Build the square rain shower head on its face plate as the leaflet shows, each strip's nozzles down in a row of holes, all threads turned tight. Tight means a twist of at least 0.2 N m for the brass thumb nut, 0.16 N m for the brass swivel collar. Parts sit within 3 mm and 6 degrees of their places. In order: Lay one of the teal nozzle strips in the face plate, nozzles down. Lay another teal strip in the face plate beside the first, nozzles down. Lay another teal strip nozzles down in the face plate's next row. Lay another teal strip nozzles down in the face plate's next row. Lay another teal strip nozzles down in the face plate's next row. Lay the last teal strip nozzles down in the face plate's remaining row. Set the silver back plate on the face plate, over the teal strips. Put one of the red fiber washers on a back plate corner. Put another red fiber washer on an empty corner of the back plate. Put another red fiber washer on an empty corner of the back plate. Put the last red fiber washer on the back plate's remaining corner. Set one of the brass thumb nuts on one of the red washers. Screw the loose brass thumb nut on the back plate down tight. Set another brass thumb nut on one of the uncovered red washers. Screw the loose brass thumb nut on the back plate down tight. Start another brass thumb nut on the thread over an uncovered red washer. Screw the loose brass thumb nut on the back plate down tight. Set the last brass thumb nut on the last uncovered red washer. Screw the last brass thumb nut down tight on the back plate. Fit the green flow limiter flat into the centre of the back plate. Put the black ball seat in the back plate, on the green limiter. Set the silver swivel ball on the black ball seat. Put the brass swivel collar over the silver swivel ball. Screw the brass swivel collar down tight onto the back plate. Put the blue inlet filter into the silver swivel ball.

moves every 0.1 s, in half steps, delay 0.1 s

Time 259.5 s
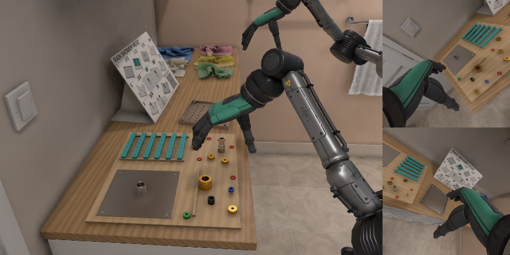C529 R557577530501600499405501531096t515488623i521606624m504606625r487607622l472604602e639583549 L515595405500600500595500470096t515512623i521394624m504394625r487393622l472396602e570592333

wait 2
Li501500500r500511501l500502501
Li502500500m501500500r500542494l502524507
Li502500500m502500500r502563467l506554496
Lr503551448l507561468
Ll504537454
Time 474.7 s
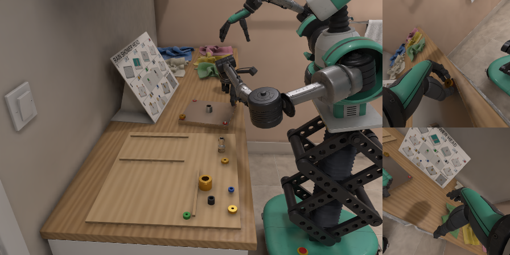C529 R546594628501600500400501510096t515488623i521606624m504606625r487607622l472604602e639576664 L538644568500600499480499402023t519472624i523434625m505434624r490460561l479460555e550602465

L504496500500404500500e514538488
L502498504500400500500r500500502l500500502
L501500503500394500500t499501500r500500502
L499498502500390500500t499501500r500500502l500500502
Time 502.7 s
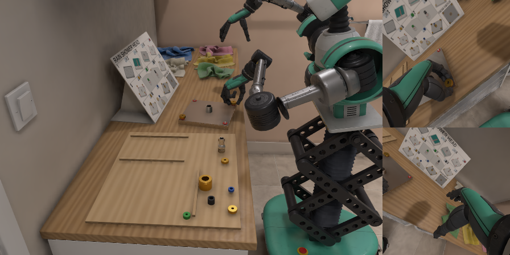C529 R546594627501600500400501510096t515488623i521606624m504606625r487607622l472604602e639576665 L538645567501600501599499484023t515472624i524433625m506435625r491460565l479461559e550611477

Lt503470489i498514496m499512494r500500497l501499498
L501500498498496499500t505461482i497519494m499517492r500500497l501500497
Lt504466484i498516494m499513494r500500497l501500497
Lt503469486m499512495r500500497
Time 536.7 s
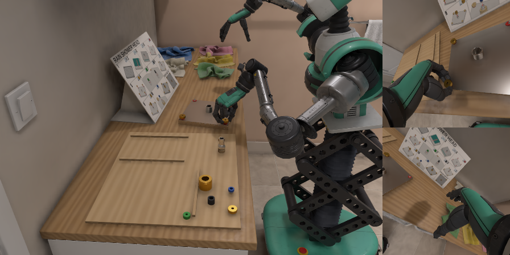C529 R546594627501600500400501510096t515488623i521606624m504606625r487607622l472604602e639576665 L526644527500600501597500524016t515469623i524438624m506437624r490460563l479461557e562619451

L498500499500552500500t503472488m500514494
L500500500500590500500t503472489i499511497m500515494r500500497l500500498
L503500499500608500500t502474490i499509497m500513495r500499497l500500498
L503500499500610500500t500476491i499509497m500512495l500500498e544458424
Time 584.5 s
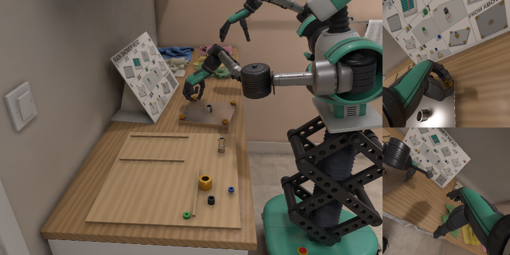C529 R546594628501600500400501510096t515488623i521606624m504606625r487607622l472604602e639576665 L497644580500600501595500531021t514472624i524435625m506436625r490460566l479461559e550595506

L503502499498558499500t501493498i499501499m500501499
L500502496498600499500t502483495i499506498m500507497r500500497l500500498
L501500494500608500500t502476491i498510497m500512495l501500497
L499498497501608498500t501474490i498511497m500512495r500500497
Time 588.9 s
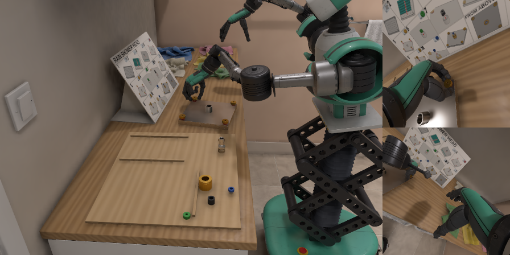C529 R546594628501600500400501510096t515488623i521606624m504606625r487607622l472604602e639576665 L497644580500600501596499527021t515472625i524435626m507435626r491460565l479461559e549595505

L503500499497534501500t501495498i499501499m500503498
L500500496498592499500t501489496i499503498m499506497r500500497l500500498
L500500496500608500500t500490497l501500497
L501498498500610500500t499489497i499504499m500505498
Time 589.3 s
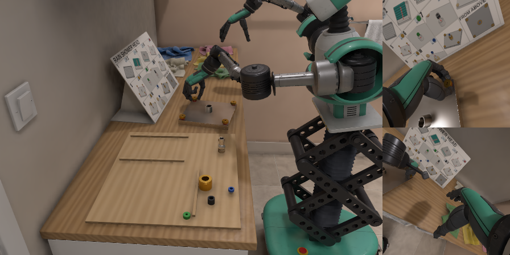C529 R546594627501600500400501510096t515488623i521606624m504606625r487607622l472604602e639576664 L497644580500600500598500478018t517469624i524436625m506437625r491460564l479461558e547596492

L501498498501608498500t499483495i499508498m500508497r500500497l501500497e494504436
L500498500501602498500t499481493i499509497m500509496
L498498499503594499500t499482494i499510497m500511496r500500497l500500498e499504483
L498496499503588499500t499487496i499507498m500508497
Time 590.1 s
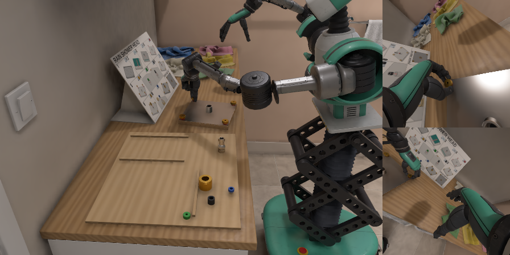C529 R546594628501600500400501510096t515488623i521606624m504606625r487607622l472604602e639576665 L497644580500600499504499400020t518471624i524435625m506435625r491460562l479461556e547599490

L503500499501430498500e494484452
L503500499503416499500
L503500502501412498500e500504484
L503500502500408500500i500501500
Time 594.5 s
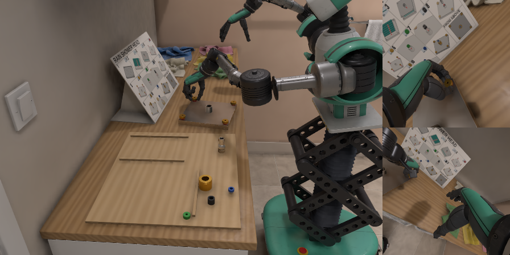C529 R546594627501600500400501510096t515488623i521606624m504606625r487607622l472604602e639576664 L497644579500600499586500448017t517469624i523436625m506438625r490460563l479461557e546597486

L499498497501598498500l500500498e499506471
L499498497503592499500t498490497i499506499m500506498r500500498e499500495
L498498499503590499500t499495499i500503500m500503499r500500499
L498498499503592499500t501500500i500501500m500501500r500500501l500500501
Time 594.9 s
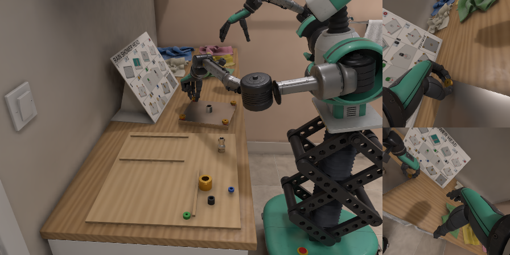C529 R546594628500600500400501510096t515488623i521606624m504606625r487607622l472604602e639576665 L497644579500600499539499408017t517468624i523435625m506437625r491460560l479461555e546597483

L498498499503570499500t500501500i500499500m500499500
L500498500501502498500t500502500i500499500m500499500
L503500499500442500500i500498499m500498499
L504500498500418500500t499501500
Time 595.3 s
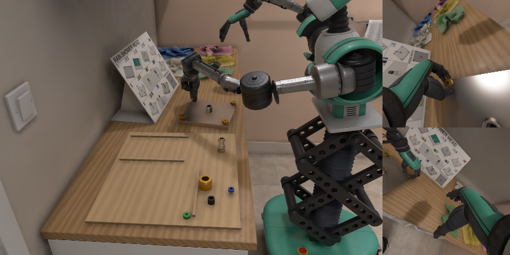C529 R545594628501600500400501510096t515488623i521606624m504606625r487607622l472604602e639576665 L497644579500600499524499403022t517471624i524433625m506435625r491460562l479461556e547599486

L504500500501414498500t500501500e498496476
L502498501501410498500i499500500e501506498
L501500503500402500500
L501498503500396500500i500501500
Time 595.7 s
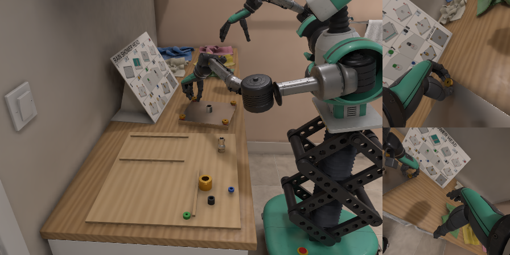C529 R546594627501600500400501510096t515488623i521606624m504606625r487607622l472604602e639576664 L497644579500600500580499440023t517472624i523432625m506434625r491460562l479461556e546599484

L501498503500392500500t499501500m500499500r500500501l500500501
L502500501498390499500t498498500i501501500m500502500r500500504l500500504e510484588
L502500501498390499500i500503500m500503500e517470604
L499498502497410501500t499500500
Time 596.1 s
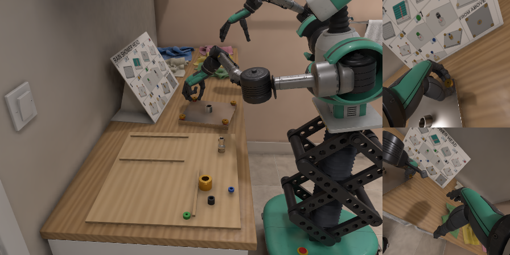C529 R546594627501600500400501510096t515488623i521606624m504606625r487607622l472604602e639576665 L497644579500600501599499517023t515472624i524433625m506436625r491460565l479461559e548596501

L502498501497490501500i500503501
L503502499498568499500t501495499i500499500
L500502496498604499500t501486496i499503498m500505498r499500498l500500498
L500500496500610500500t502477493i499508497m500509496r500500497
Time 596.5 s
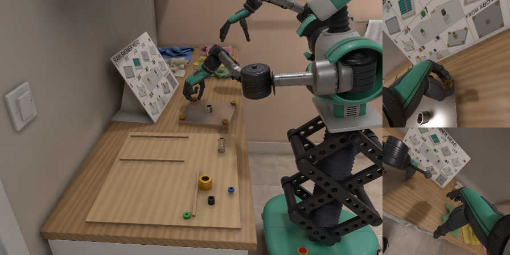C529 R546594628501600499400501510096t515488623i521606624m504606625r487607622l472604602e639576665 L497644580500600500600500499020t516471624i524435625m506437625r491460566l479461560e548596499

L501498498500608500500t501476491i499510497m500510495l501500497
L500498500501606498500t501475490i499512496m500511495r500500497l501499497e497504447
L500498500503600499500t500477491i498512496r500500497
L500496500503592499500t500479492m500510496l500500498e500502493
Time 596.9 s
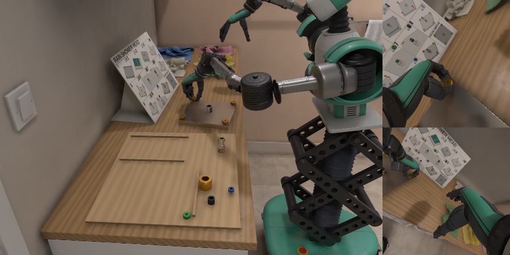C529 R546594627501600500400501510096t515488623i521606624m504606625r487607622l472604602e639576664 L497644579500600499562499421016t517467623i524435625m506438624r490460561l479460556e546598483

L500496500501588498500t500489497i499506499m500505498r500500499
L499496502501590498500t501500500i500501500m500501500r500500502l500500501
L502496501503574499500t500501500i500499500m500499500r500500502
L502498501502510501500t500501500i500499500m500499500
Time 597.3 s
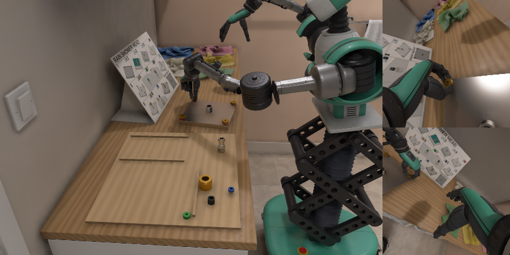C529 R546594628501600500400501510096t515488623i521606624m504606625r487607622l472604602e639576665 L497644579500600500504500400019t517469624i524434625m506436625r490460562l479460556e547599490

L503498499500446500500
L504498498500418500500e494482452
L503500499500412500500t500499499m500500499e499494471
L502500501500410500500m500501499e502510497
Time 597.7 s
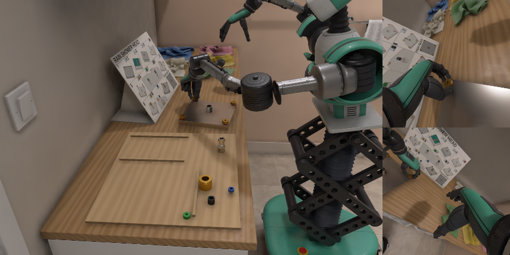C529 R546594627501600500400501510096t515488623i521606624m504606625r487607622l472604602e639576664 L497644579500600499552499415021t517470624i524433625m506434625r491460562l479460556e546598483

L502500501500404500500
L500500500500398500500
L499500502500392500500i500501499
L499500502497390501500t499504501i499502500m500501501r500500504l500501504e510486588
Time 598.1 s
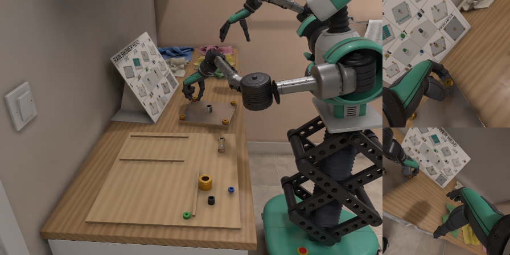C529 R546594627501600500400501510096t515488623i521606624m504606625r487607622l472604602e639576665 L497644579501600501597499474021t516471623i524433625m506435624r491460562l479460556e547599491

L501500503497390501500t500496500i499502500m500501501l500501503e515470603
L499498502497396501500t501480494i498509498m500508497r499499501l500500501
L502496501497434501500t504465485i498516494m499515493r500500497l501500497
L501498498t506464483i498516494m499514493r500500497
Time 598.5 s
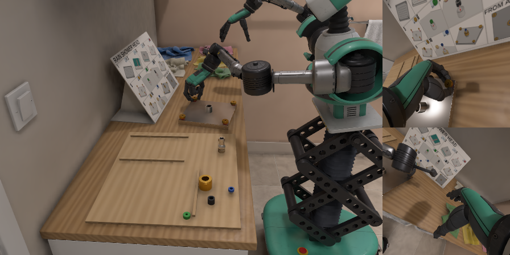C529 R546594628501600500400501510096t515488623i521606624m504606625r487607622l472604602e639576665 L497644580500600500591500541016t513469623i523437624m506438624r490460564l479461558e551595509

Lt506468486r500500497l501499497
Lt506471488i498514495m500511495r500500497l501500498
L498498499498506499500t506476491i498512496m500508497l500500498
L498498499498544499500t506480493i499509498m501506498r500500497l500500498
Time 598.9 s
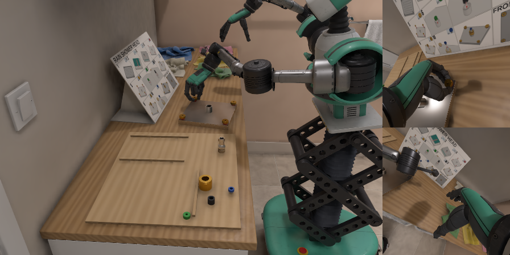C529 R546594628501600500400501510096t515488623i521606624m504606625r487607622l472604602e639576665 L497644579500600500591500541015t513469623i523437624m505440623r490460560l479461555e551595509

L498498499501588498500t505483495i499507499m501504499l500500498e472498411
L498498499501608498500t504486496i499506499m501503499r500499497l500499498
L500500500500610500500t503489497i499505498m500502499
L501500503500610500500t501492498i499504499m500501500l500499499e491504425
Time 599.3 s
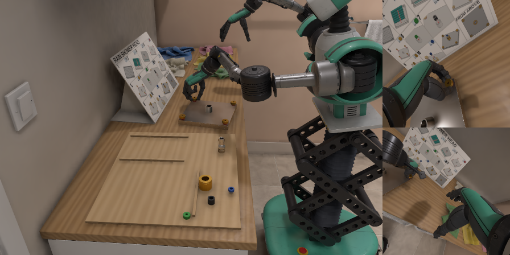C529 R546594627501600500400501510096t515488623i521606624m504606625r487607622l472604602e639576664 L497644579500600499596500471017t516469624i523436625m506439624r491459557l479460552e547596490

L501500503501608498500t500494499m500501500r499499499l500499499
L502498501503600499500t500490497i499507498m500502499e497500466
L502498501503592499500t501488496m500504498r499498499l500499499
L502498501501588498500t501493498i500504499m500502499r500499500
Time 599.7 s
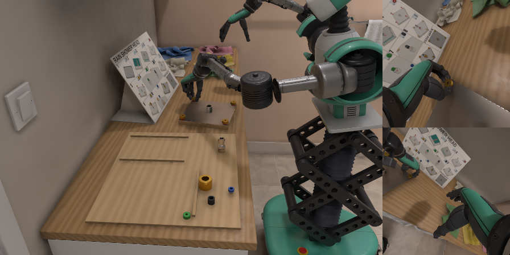C529 R545594627501600500400501510096t515488623i521606624m504606625r487607622l472604602e639576665 L497644579500600499549499413017t514469624i523435625m506438624r490458556l478459551e546596483

L502498501500588500500t501500500i500501500m500501500r501501500l500501500
L502498501502580501500t501502500i500499500m500499500l500501501
L503498499502522501500t501502500i500498500m500498500
L504500498500454500500t500502500i500497500m500497500
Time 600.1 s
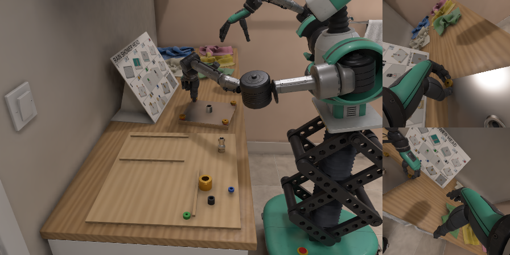C529 R545594628501600500400501510096t515488623i521606624m504606625r487607622l472604602e639576665 L497644580500600500506500400021t514472624i523434625m506437624r491459557l478459552e547599490

L502500497500420500500i500499500e493480449
L502500497500412500500e496486467
L503498499500412500500e501508491
L502500501500406500500
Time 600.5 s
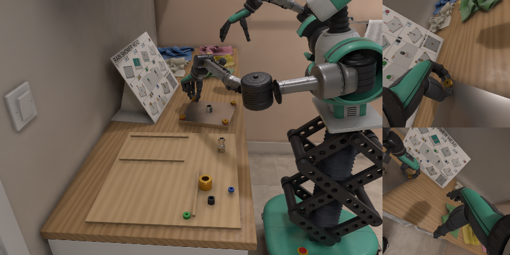C529 R546594627501600500400501510096t515488623i521606624m504606625r487607622l472604602e639576664 L497644579500600500563500423024t514472624i524433625m506433625r491459557l478459552e546598483

L499500502500398500500
L499498502500394500500m500502500
L500498500498390499500t501499500i500501500m500501500r499501507l501502506
L500500500497388501500t501498500r499500509l501502508e518488602
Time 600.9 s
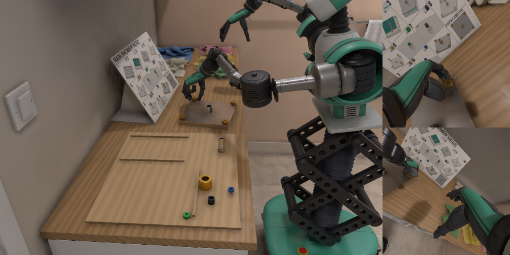C529 R546594627501600500400501510096t515488623i521606624m504606625r487607622l472604602e639576665 L497644579501600501600499490023t514472624i524433625m506435625r491460558l478460553e547598494

L501500503497396501500t502486496i499506498m500505498r499500506l501501505e525472606
L502498501497464501500t500501500i500503500m500502500r500500504l500500503
L501498498497550501500t501491498i500504499m500503499r500500501l500499500
L499500495498598499500t503479493i499510497m500510496r500499498l500499498
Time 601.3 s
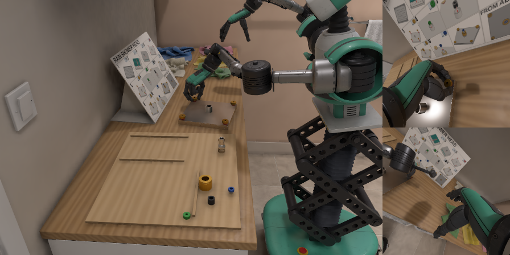C529 R546594628501600499400501510096t515488623i521606624m504606625r487607622l472604602e639576665 L497644580500600500599500514019t515470624i524436625m506436625r490460565l479461559e548595501

L500500496500608500500t503468487i498515495m500514494r500500497
L501498498500608500500t502471488i498513495m500512494r500500497l501500497
L501498498500606500500t501474489m499512495r500500497l501499498e497506440
L500498500503602499500t500478492i498513496m499511496l501499498
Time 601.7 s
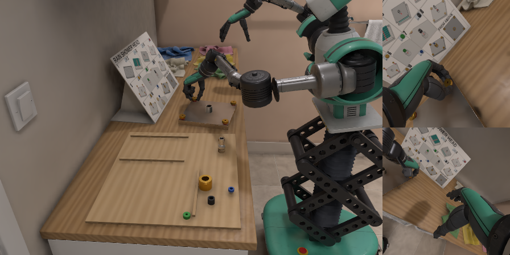C529 R546594628501600500400501510096t515488623i521606624m504606625r487607622l472604602e639576664 L497644579500600499579499438016t516467623i524436625m506437624r490460562l479460556e546597484

L498498499503594499500t501481493i498511497m500510496r500500497l500500498e499502486
L498498499503590499500t501487496i499507498m500507498r500500499l500500499
L498498499500588500500t500497499i500502499m500502499r500500501l500500501
L499498502500586500500t500501500i500499500m500499500
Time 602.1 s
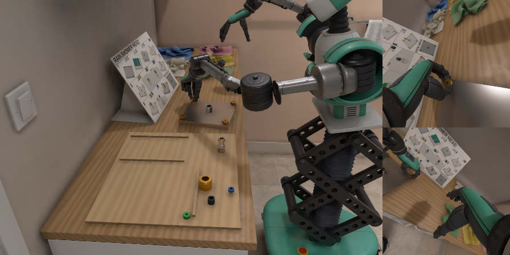C529 R546594628501600500400501510096t515488623i521606624m504606625r487607622l472604602e639576665 L497644579499600499521499402017t516468624i524435625m506437625r490460560l479460554e546598486

L500498500501534498500i500499500
L503498499503464499500t500501500i500498500m500498500
L501500498500424500500e493482449
L503500499500414500500e496484465
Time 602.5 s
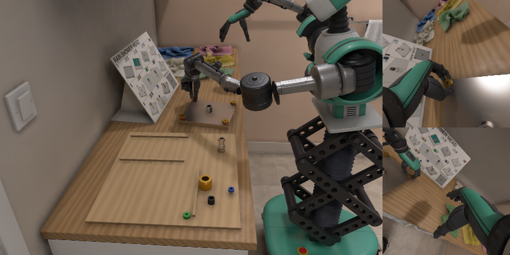C529 R546594627501600500400501510096t515488623i521606624m504606625r487607622l472604602e639576665 L497644579500600499532499405021t516470624i524433625m506434625r490460561l479459555e546597484

L503498499500412500500e501506487
L502500501500408500500i500501500
L501500503500400500500
L501498503500394500500
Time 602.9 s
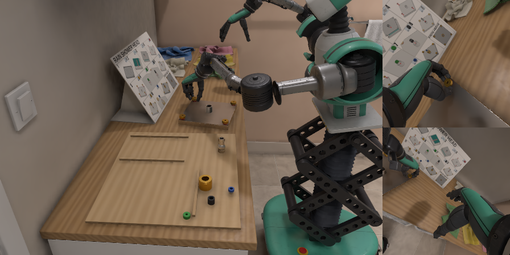C529 R546594628501600500400501510096t515488623i521606624m504606625r487607622l472604602e639576665 L497644579500600500585500448022t516470624i524433625m506434625r490460561l479459555e546598486

L499498502500390500500t499501500i499499500m501499500r500500502l500501502
L500500500498390499500t499502500i499501500m501500500r500500505l500502504e514478597
L502500501497390501500t500491498i499504499m500504499r500500503l500501503
L502498501497446501500t502476492i499511497m499511496r500500499l501500499e514484558
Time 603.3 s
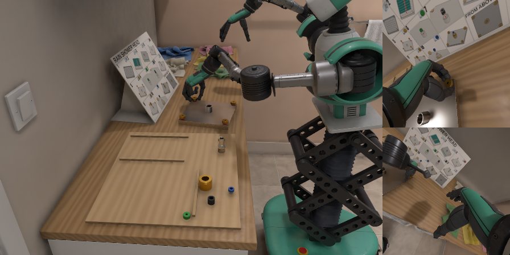C529 R546594627501600500400501510096t515488623i521606624m504606625r487607622l472604602e639576665 L497644579500600501596500527022t515472624i523435625m506434625r490460565l478461559e549595504

L502502501497536501500t505463484i498517494m499516493r500500497
L498500496498592499500t505468485r500500497
L499498495498608499500t505469486r500500497l501500498
L499498497500610500500t503471488i498514496m500512495l500500498
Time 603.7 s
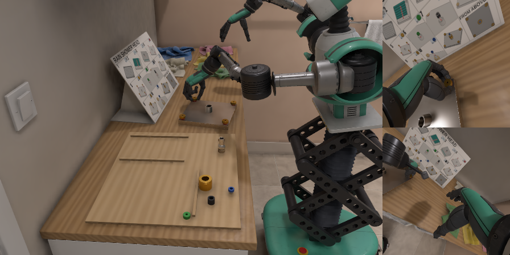C529 R546594627501600500400501510096t515488623i521606624m504606625r487607622l472604602e639576664 L497644579500600500598500478015t516467623i524436624m505437624r490460562l479461556e546595492

L498498499500608500500t501474490i497513496m500511496r500500497l500500498
L500498500502602501500t500479492i498511497m500509497l500500498
L498500499503596499500t500483494i498509497m500507497r500499497l500499498e500504481
L498500499503590499500t500488496i499506498m500505498
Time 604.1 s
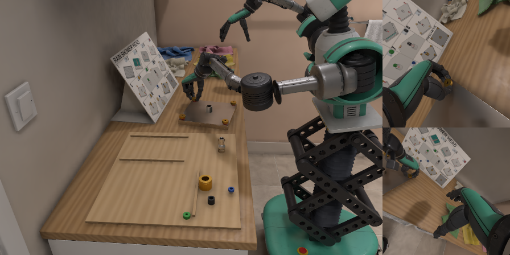C529 R546594627501600500400501510096t515488623i521606624m504606625r487607622l472604602e639576665 L497644579500600499555499417016t515467623i524436625m505437624r490460559l479460553e546597483

L499498502502588501500t500496499i499502499m500502499r500500501l500500501
L499498502500588500500t501500500i500499500m500500499
Lt500501500m500499500
L502500501501478498500t500501500i500499500m500498500
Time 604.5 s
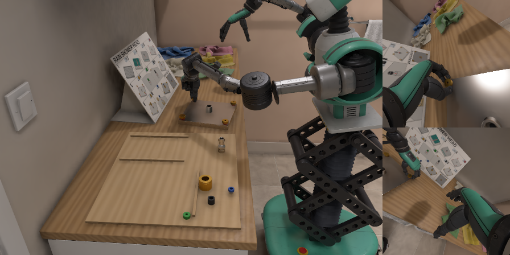C529 R546594628501600500400501510096t515488623i521606624m504606625r487607622l472604602e639576665 L497644579500600499503499400020t517470624i524434625m505436624r490460560l478460554e547599490

L501500498500428500500t499501499i500498500m500498500e495486450
L504500498502414501500i500499500m500498500
L503498499502414501500e500504481
L502500501501408498500
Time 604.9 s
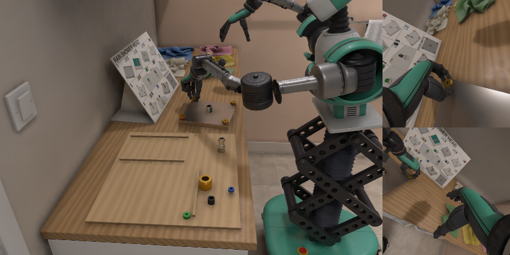C529 R546594627501600500400501510096t515488623i521606624m504606625r487607622l472604602e639576664 L497644579500600500558500418023t516471623i524433625m505433624r490460560l478460554e546598482

L501500503501400498500
L499498502500396500500
L499498502497392501500t500502501m500501500r500500501l500500501
L501500503497390501500t499499501i500503500m501503501r500500506l500501505e514484597
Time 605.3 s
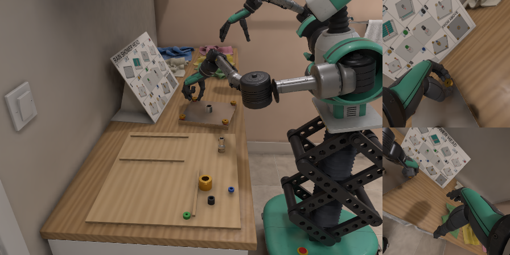C529 R546594627501600500400501510096t515488623i521606624m504606625r487607622l472604602e639576665 L497644579501600501596500472023t516471623i524433625m505433624r490460560l478460554e546598488

L501500503498390499500t500503501e522472607
L500498500497410501500i500503501m501503501
L503498499497452501500t501493499i500501500m500502499
Lt502479494i499507497m500508496r500500498l501499498
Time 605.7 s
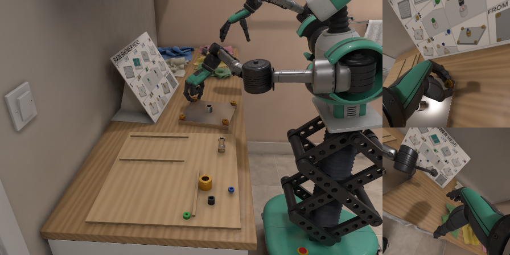C529 R546594628501600500400501510096t515488623i521606624m504606625r487607622l472604602e639576665 L497644580499600500591500542022t515473624i524436626m506436625r490460565l478461559e551594510

Lt503469489i498513495m499513494r500500497
Lt502477492i498510497m499510496l501499497
L499498497498520499500i498511497m499510496r500500497l501500498
L499498497498564499500t501478492r500500497l500500498
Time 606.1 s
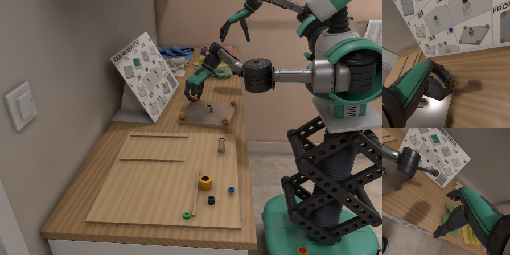C529 R546594628501600500400501510096t515488623i521606624m504606625r487607622l472604602e639576665 L497644580500600500593500537017t516469624i523436625m505438624r490460562l479460556e551595508

L499500497500598500500t500480493i499510497m500509496l500500498e471500401
L500500496503610499500t500482494i499508497m501507497r500500497l500500498
L502500497501610498500t500485495i499507498m501506498l500499498
L501500498500608500500t499487496i499507498r500499497l500499498e495506431
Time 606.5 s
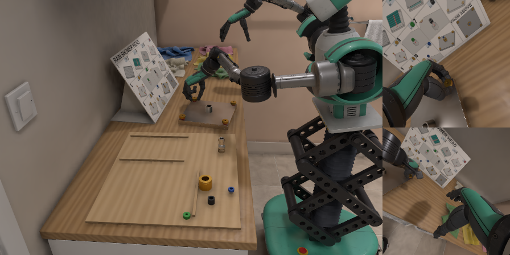C529 R546594627501600500400501510096t515488623i521606624m504606625r487607622l472604602e639576664 L497644579500600499593499463017t516469624i524436625m506437625r491460559l479460553e546596489

L501500498502604501500t499488496i499507498m500506498l500499498e497498451
L501498498503596499500r499499498
L501498498503592499500t500490498i499506499m500506498
L500498500503590499500t500496499i500503499m500503499r500499500
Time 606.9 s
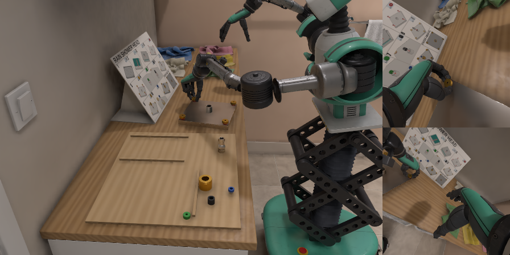C529 R546594628501600500400501510096t515488623i521606624m504606625r487607622l472604602e639576665 L497644579500600499544499410017t515469624i524436625m506436625r490459557l478459552e546597483

L500498500503588499500t501500500i500499500m500501500r501500501l500500501
L500498500503562499500t500501500m500499500
L503500499500494500500t500502500i500498500m500498500e498494492
L503500499500436500500e493484454
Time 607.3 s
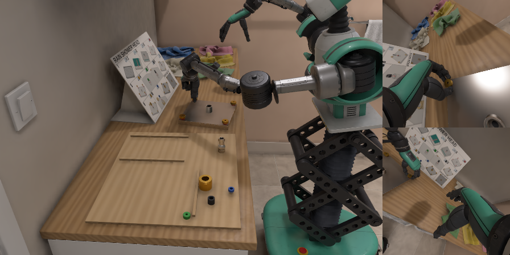C529 R545594628501600500400501510096t515488623i521606624m504606625r487607622l472604602e639576664 L497645579500600499510499401021t516471624i524434625m506435625r491459558l478459552e547598488

L504498498500414500500
L503498499501412498500e500502481
L502500501500410500500t500501500r500501501e505526503
L502500501500404500500m500500499
